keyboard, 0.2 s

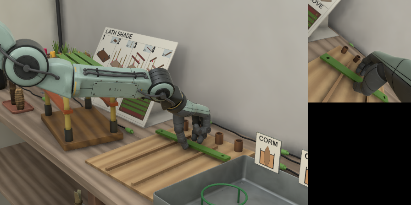R 108 552 1235, 9 99 8, 73 -12 67, 32, tips 19 30 149, 31 82 150, 8 82 150, -13 48 80. Base. Camera 585, 0 33 94, 100 1 0

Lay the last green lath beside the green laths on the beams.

> x5 thumb 0 3 0 index 0 -3 0 middle 0 -3 0
